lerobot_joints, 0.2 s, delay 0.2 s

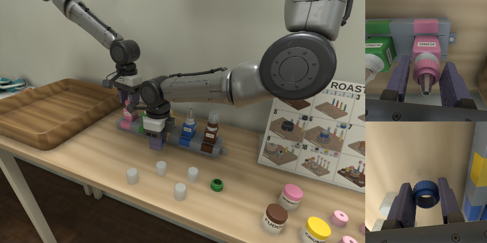R joints -5 11 -74 85 -2 -72 -17, 96 13 52, 1 0 -100, 100 4 1, 33. L joints 37 40 -112 106 26 -60 -100, 211 185 114, -1 0 -100, 24 97 0, 42. Torso joints 727. Base. Camera -349 -199 422, 82 25 -51, 33 -94 6
{"right_j1.pos": -5.1, "right_j2.pos": 11.1, "right_j3.pos": -73.7, "right_j4.pos": 84.6, "right_j5.pos": -2.4, "right_j6.pos": -72.5, "right_j7.pos": -17.4, "right_grip.pos": 35, "left_j1.pos": 37.4, "left_j2.pos": 39.9, "left_j3.pos": -111.6, "left_j4.pos": 105.8, "left_j5.pos": 26.3, "left_j6.pos": -59.6, "left_j7.pos": -100.3, "left_grip.pos": 45, "t1.pos": 727.3, "forward.pos": 0.0, "left.pos": 0.0, "turn_left.pos": 0.0}

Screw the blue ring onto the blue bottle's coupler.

{"right_j1.pos": 10.3, "right_j2.pos": 19.5, "right_j3.pos": -89.6, "right_j4.pos": 98.8, "right_j5.pos": 10.7, "right_j6.pos": -79.4, "right_j7.pos": -58.4, "right_grip.pos": 30, "left_j1.pos": 24.5, "left_j2.pos": 42.3, "left_j3.pos": -94.2, "left_j4.pos": 105.9, "left_j5.pos": 24.1, "left_j6.pos": -64.3, "left_j7.pos": -59.2, "left_grip.pos": 45, "t1.pos": 727.4, "forward.pos": 0.0, "left.pos": -0.1, "turn_left.pos": 0.0}
